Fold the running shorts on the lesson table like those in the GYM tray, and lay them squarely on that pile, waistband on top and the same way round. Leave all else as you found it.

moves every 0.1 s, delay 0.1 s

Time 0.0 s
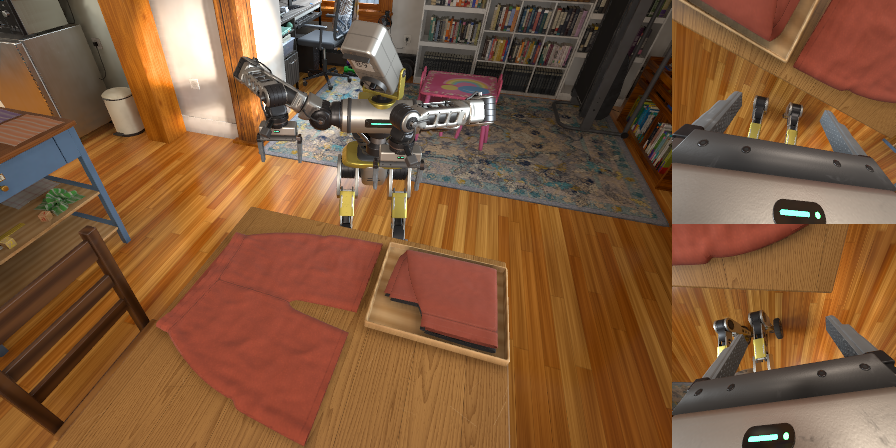C541 R457659509500600500400500505110e425609574 L545658470500600500400500505110e607614506

hold
B500500497
B500500489
B500500477
L499500500 B500500466
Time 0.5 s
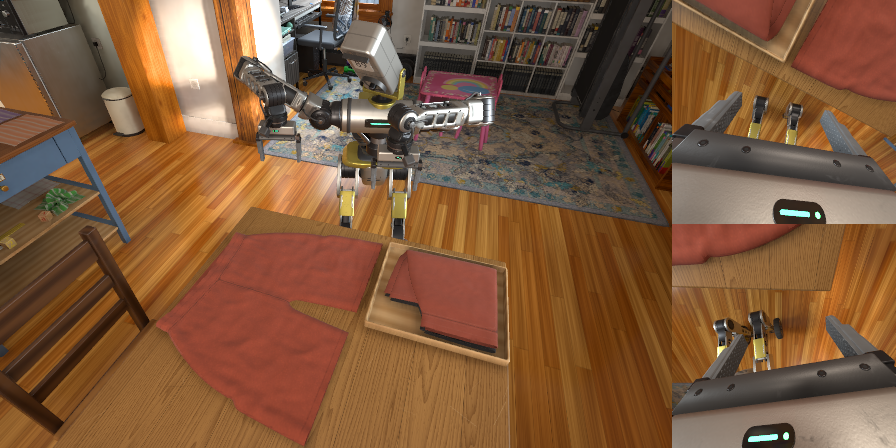C541 R455658511500600500400500507110e425609575 L543658470500600500400500507110e606614506

R499500501 B500500456
B500500447
L499500500 B500500438
B500500431
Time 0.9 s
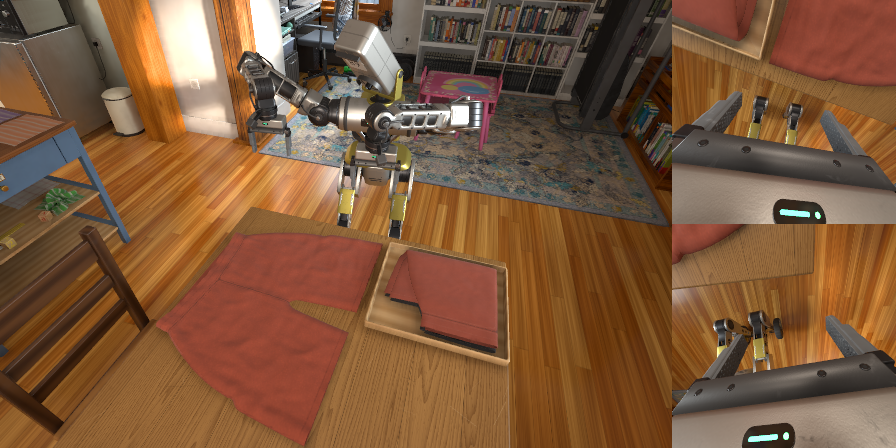C541 R445658524500600500402500521110e424609590 L526658471500600500402500521110e595614498

L499500501 B500500426
R500500501 B500500423
B500500421
B500500421
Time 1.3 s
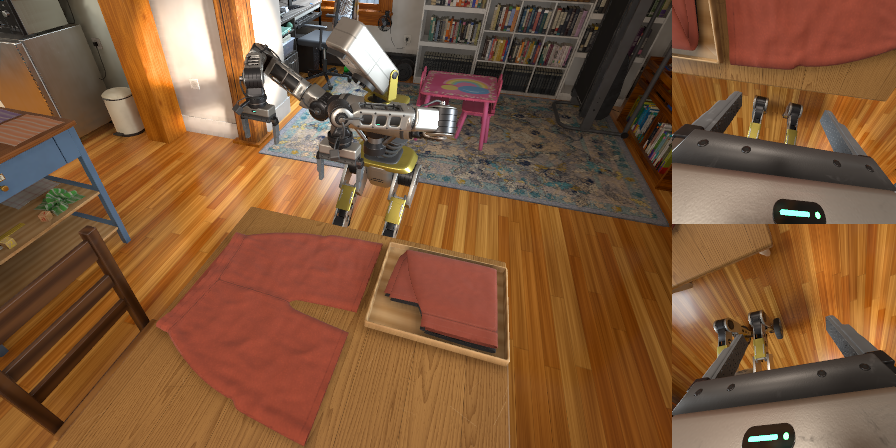C541 R434658548500600500409500542110e427609616 L501658478500600500409500542110e574614489

B500500423
B500500426
B500500430
B500500437
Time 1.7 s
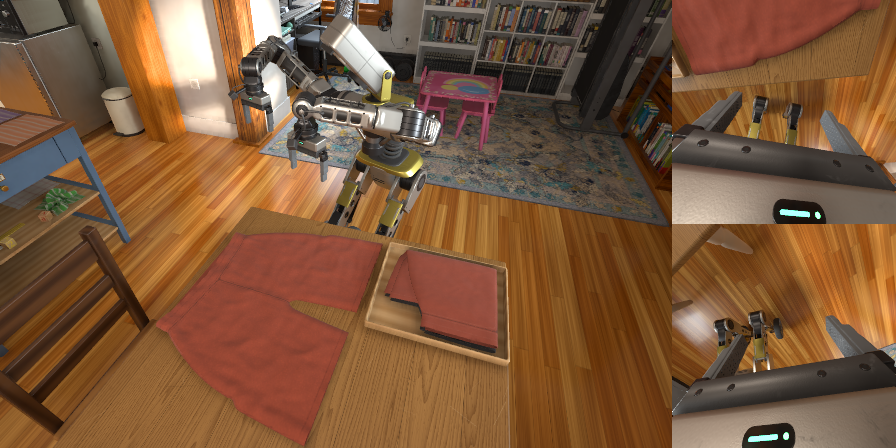C541 R428659574500600500421500562110e438609643 L477658491500600500421500562110e551614485

B500500445
R500500499 B500500454
L501500499 B500500464
B500500474
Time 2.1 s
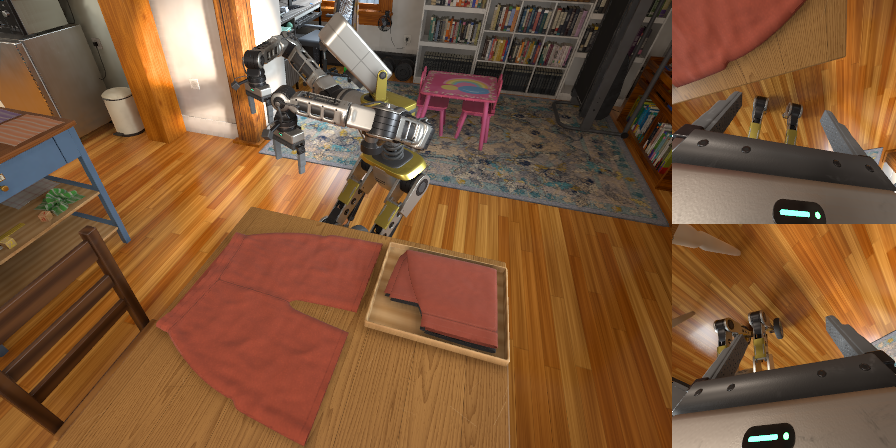C541 R427659592500600500432500573110e449609660 L463658503500600500432500573110e534614485

R500500499 B500500486
L500500499 B502500497
B511500508
B524500517
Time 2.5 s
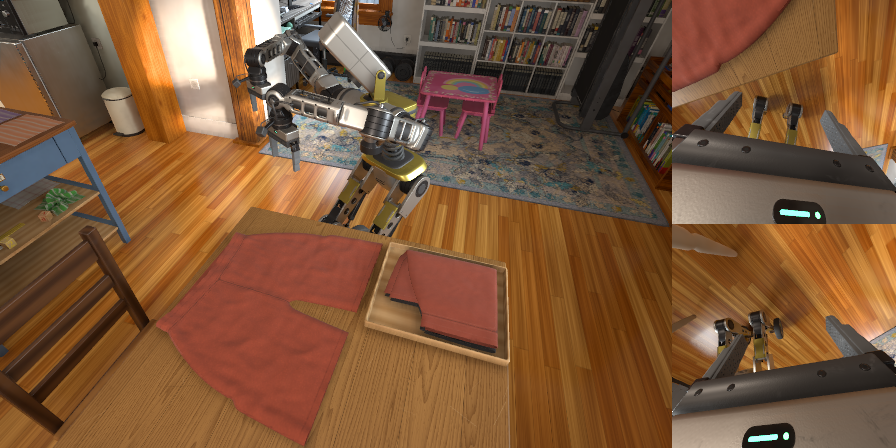C541 R427659596500600500435500576110e452609664 L460658505500600500434500576110e529614485

B537501526
R499500498 L500501499 B548502533
B556502538
B561502541
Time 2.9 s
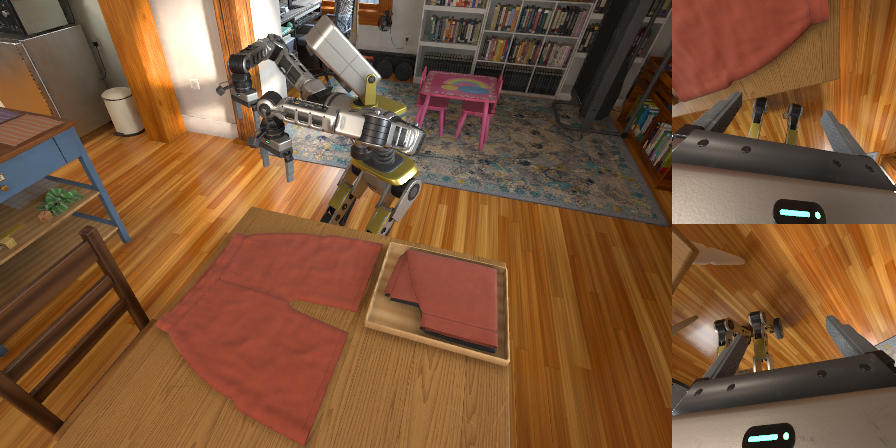C541 R414658574500600500429500570110e436609647 L455658486500600500428500570110e526614475

B563502543
B562502543
R500500499 B558502540
R500500500 L500500500 B551502535
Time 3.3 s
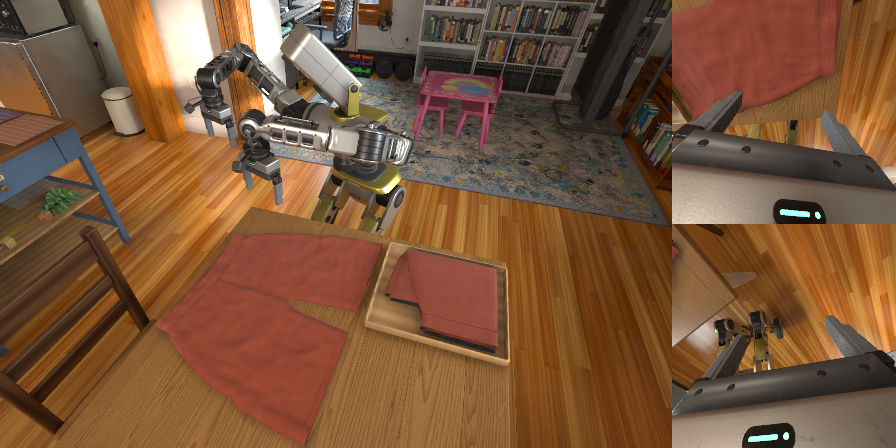C541 R397658539500600500420500560110e410608614 L449658457500600500420500560110e521614455

B541502528
B529501521
B516500512
R500500502
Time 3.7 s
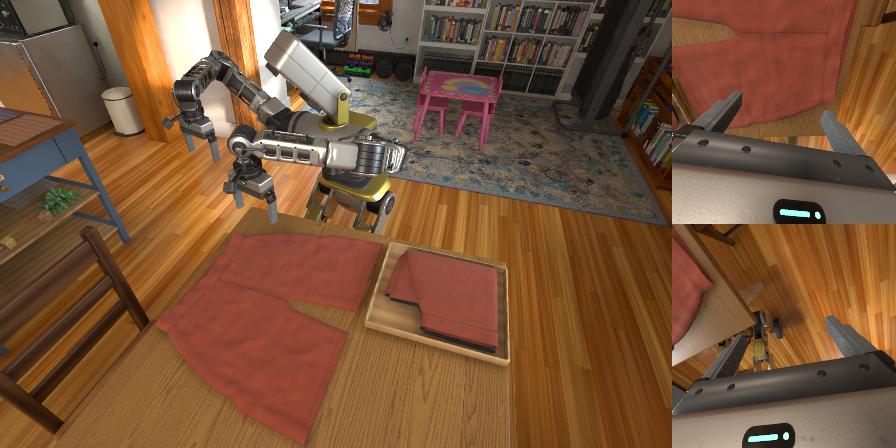C541 R390659516500600500416500554110e395608589 L448658438500600500416500554110e519614440

hold
hold
hold
hold
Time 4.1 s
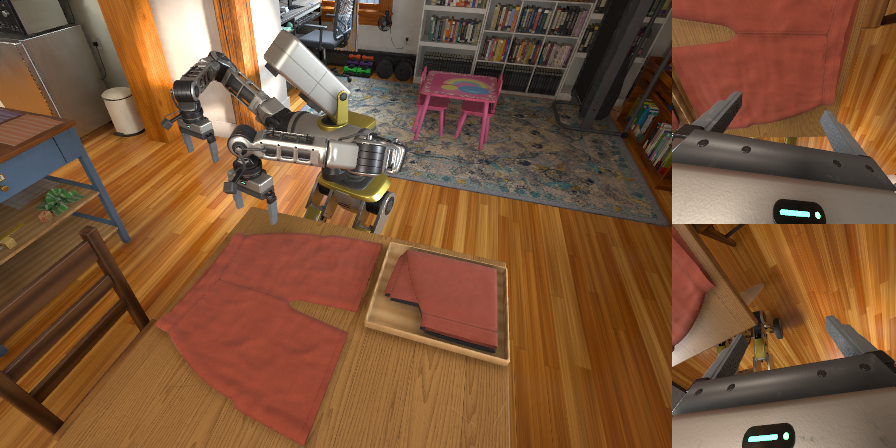C541 R390659516500600500416500554110e394609588 L448658439500600500416500554110e519614439

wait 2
B503500500
B505500500
B506500500
hold
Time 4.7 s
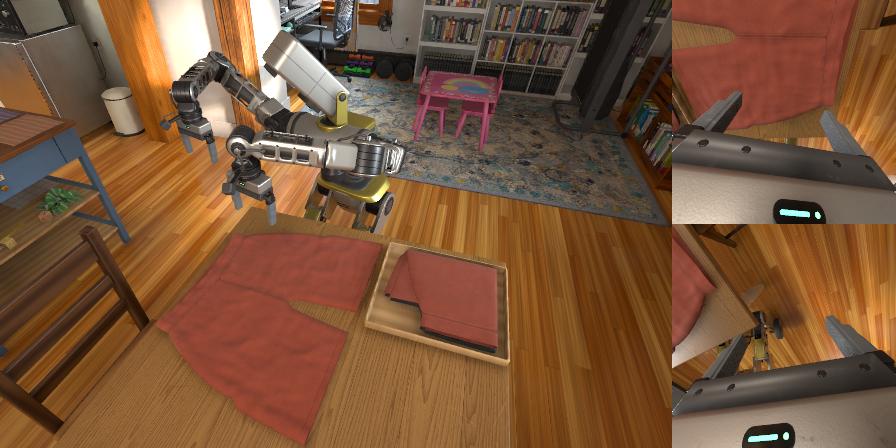C541 R389659515500600500416500554110e393609587 L447658437500600500416500554110e519614439

hold
hold
hold
hold
hold
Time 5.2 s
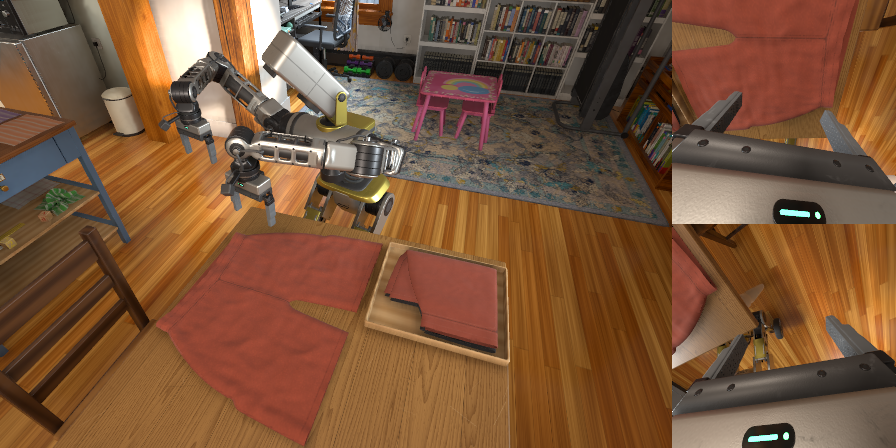C541 R389659515500600500416500554110e393609587 L447658437500600500416500554110e518614438

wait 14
B499500495
B496500482
R500500501 B491500464
B487501448
R500500502 L499499502 B486501441
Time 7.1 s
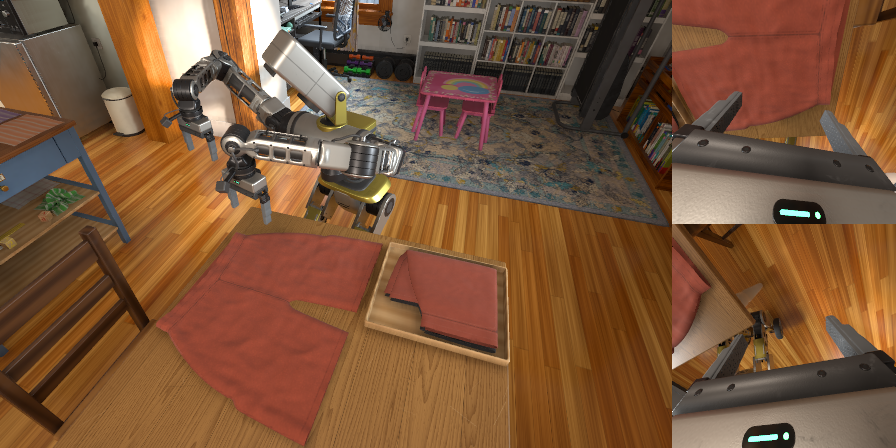C541 R388659522500600500419500558110e397609594 L443658441500600500418500558110e514614439

L499500501 B487501442
B489500451
B492500466
R500500499 L501500499 B496500485
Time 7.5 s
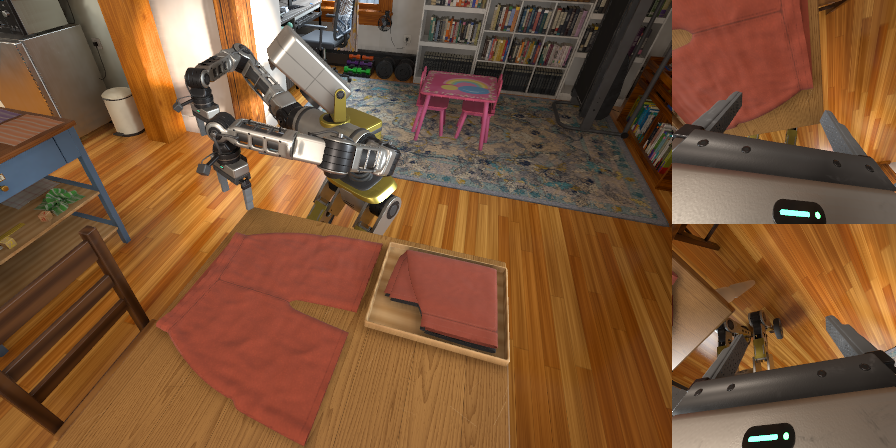C541 R391659546500600500429500571110e411609615 L430658458500600500429500571110e500614443

R500500498 L501500498 B499500494
B501500490
B501500479
B500500468
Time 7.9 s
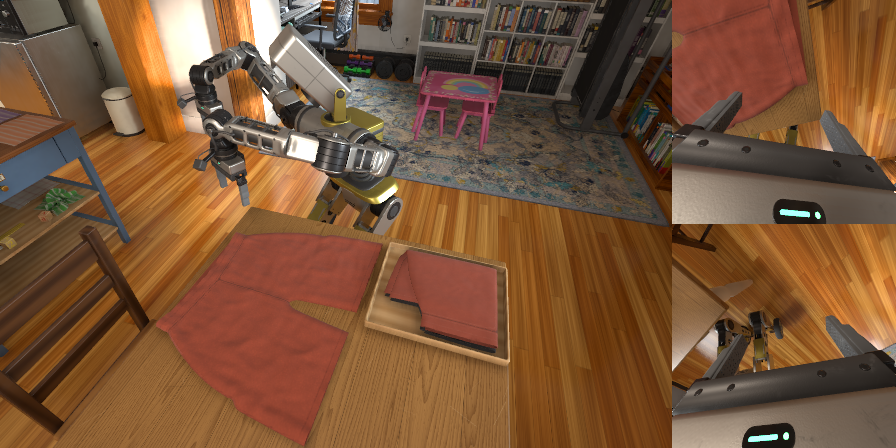C541 R392659551500600500432500574110e414609620 L428658461500600500432500573110e497614444

R500500501 L500500501 B500500460
B500500452
L499500501 B500500445
B500500438
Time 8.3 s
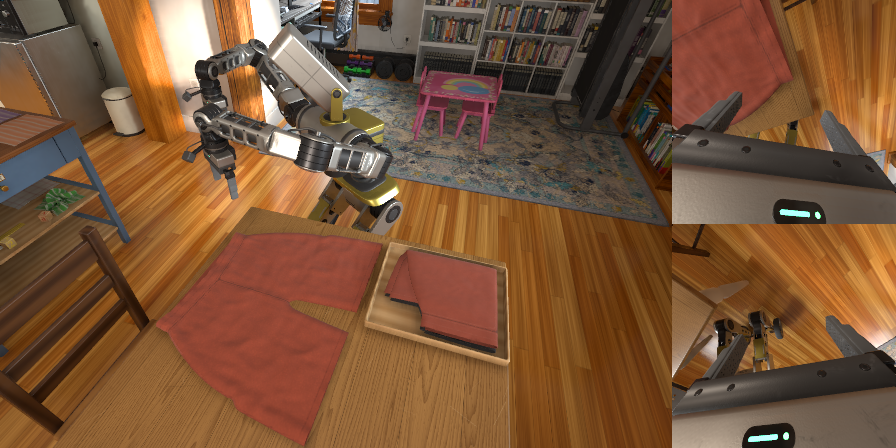C541 R393659565500600500441500581110e423609630 L419658471500600500441500581110e485614446

B500500432
R500500501 B500500427
B500500424
B500500421
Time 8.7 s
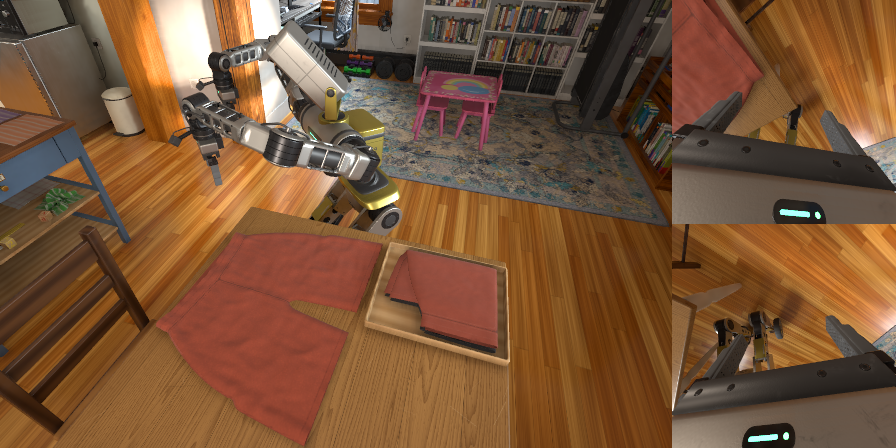C541 R399659587500600500458500591110e442609645 L405658490500600500458500591110e466614452

B500500419
B500500417
B500500418
B500500419
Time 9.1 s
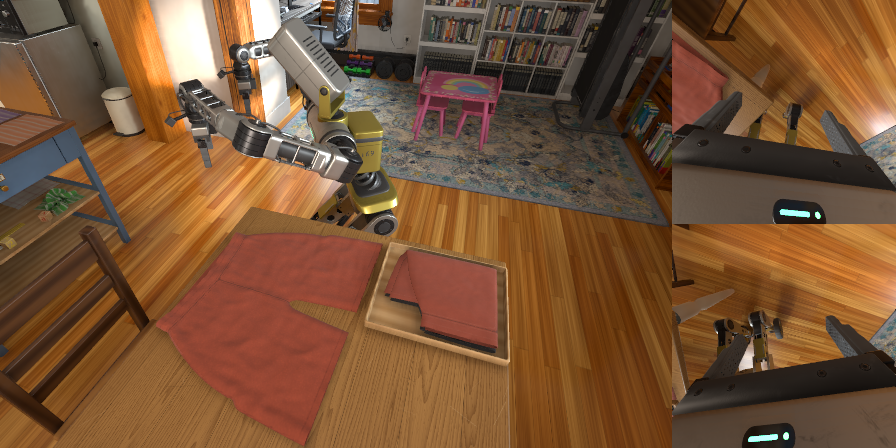C541 R412659612500600500482500598110e468609658 L395658517500600500481500598110e444614465

L500500500 B500500422
B500500425
B500500430
B500500435
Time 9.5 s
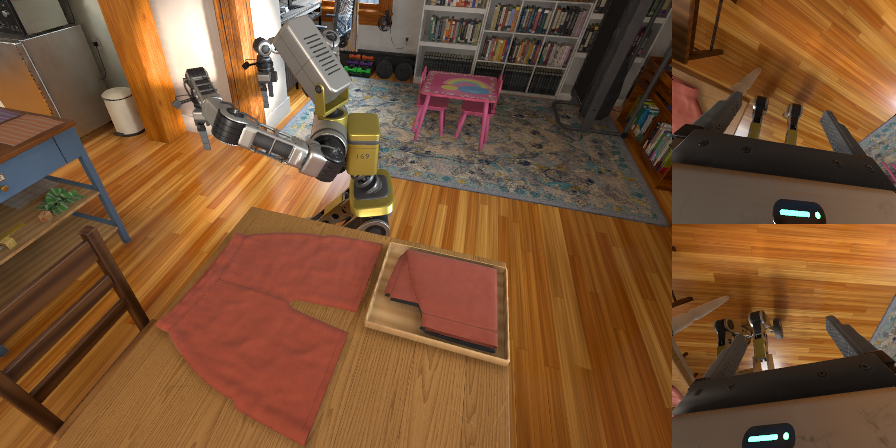C541 R431659633500600500505500600110e495609665 L391658544500600500505500600110e427614483

B500500441
B500500447
B500500455
R499500499 B500500464
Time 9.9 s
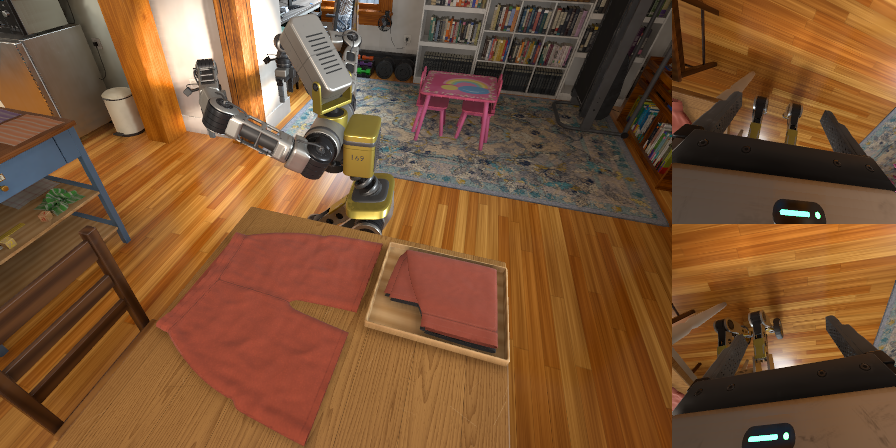C541 R448659646500600500523500597110e517609665 L393658565500600500523500597110e417614498

L500500499 B500500472
B500500481
B500500490
R499500500 L499500499 B495500498
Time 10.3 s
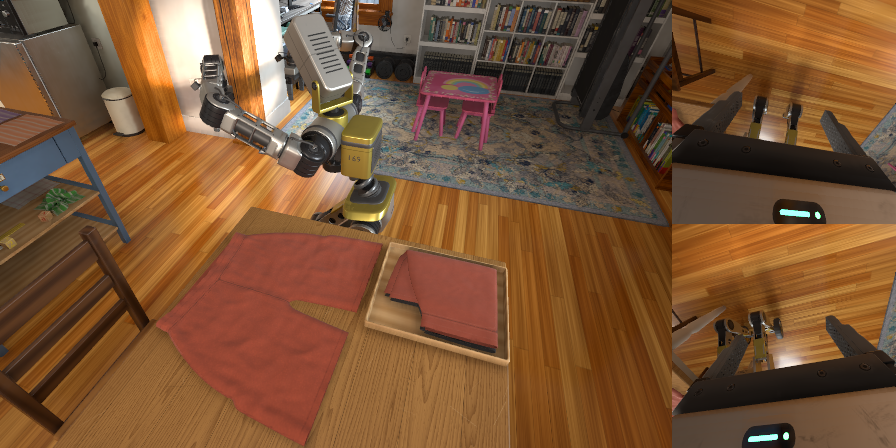C541 R457659650500600500532500595110e528609663 L395658575500600500532500595110e413614506

B482500501
R501499499 B465500501
B453500500
B449500499
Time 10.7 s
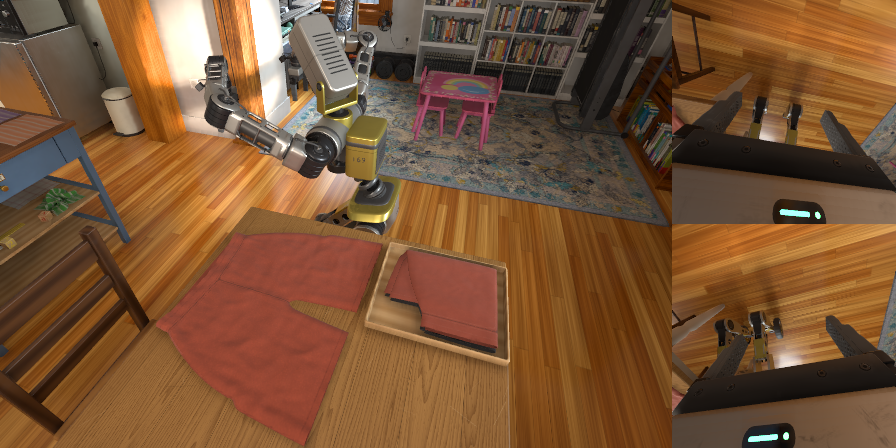C541 R463659648500600500532500595110e534609661 L402658573500600500532500595110e420614504

B454500499
B466500500
B483500500
B495500506
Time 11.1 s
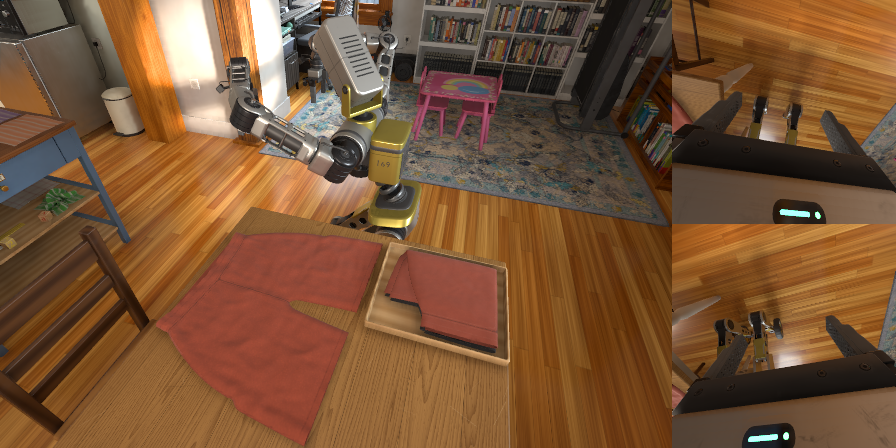C541 R483658642499600500532500595110e553609655 L421657567500600500532500595110e438614498

B499500520
R499500500 B495500537
B491499552
L500500499 B488499562
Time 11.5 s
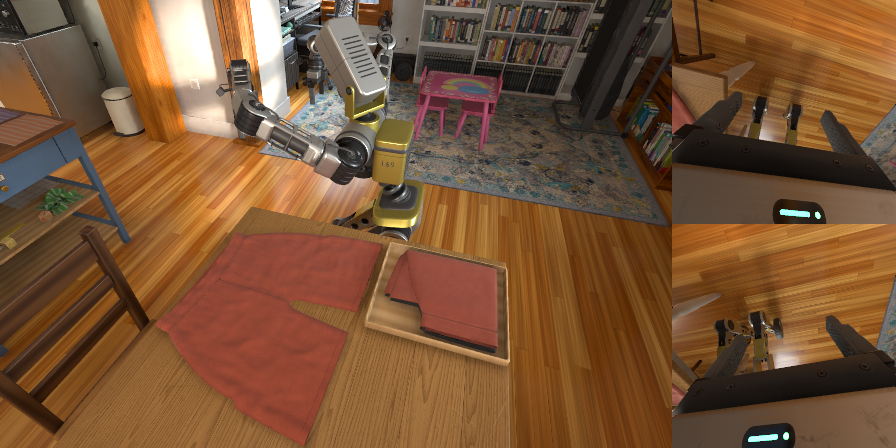C541 R478659638500600500527500596110e549609655 L421658560500600500527500596110e443614492

R499500499 L500500499 B488499567
B488500566
B489500559
B491500547
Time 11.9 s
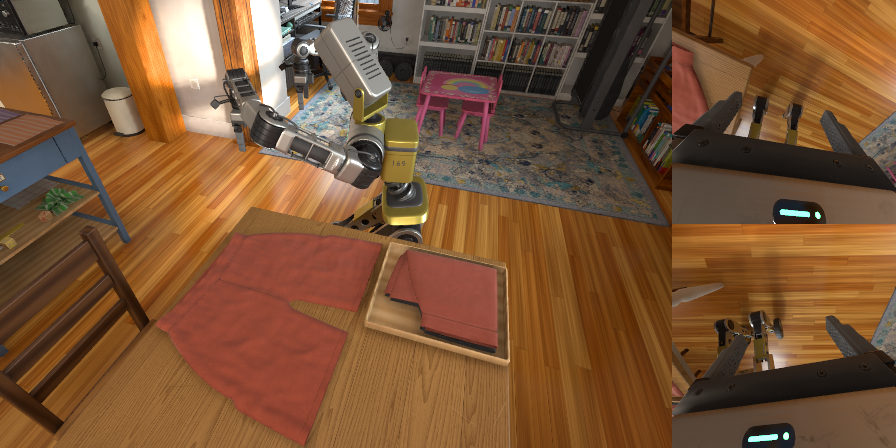C541 R464659624500600500508500600110e530608654 L423658536500600500508500600110e458614474

R501500501 B494499532
L500500501 B498500514
R501500502 L500500502
hold
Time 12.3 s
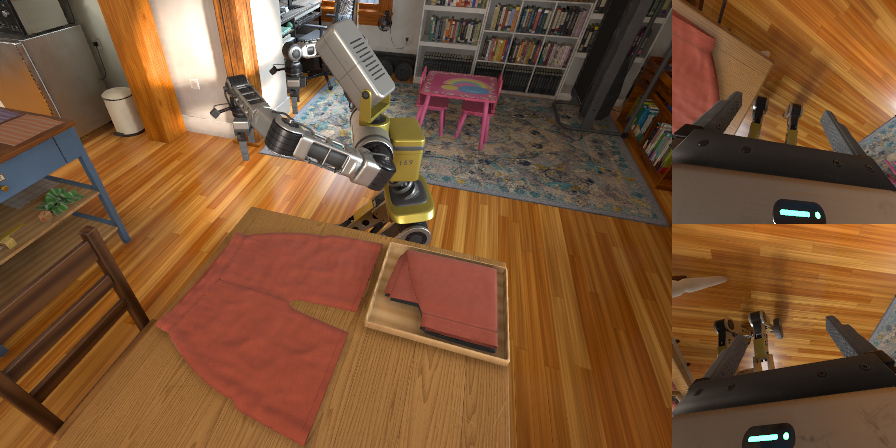C541 R459658616500600500498500600110e521608653 L427658524500600500497500600110e467614466

hold
hold
hold
L502502480500497501500
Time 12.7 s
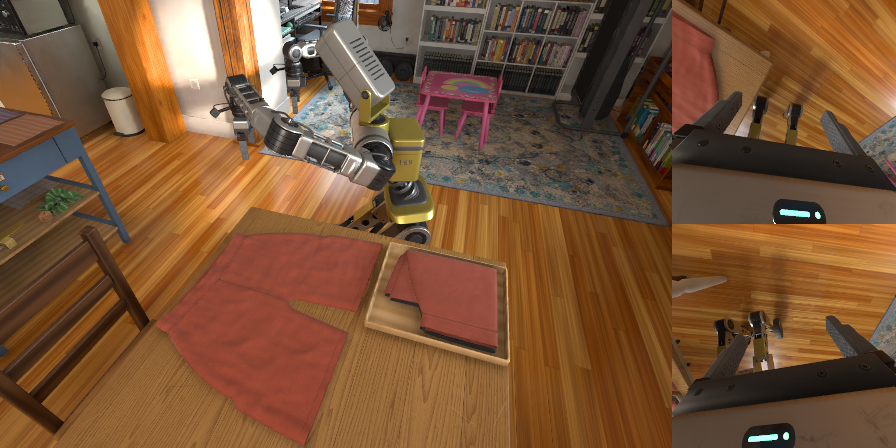C541 R459658617500600500498500600110e521609653 L427658525500600500498500600110e467614466

L503503461499493502495
L504504451499492502500
L504505453499492502500e516502459
L505505453499492502500e519502460
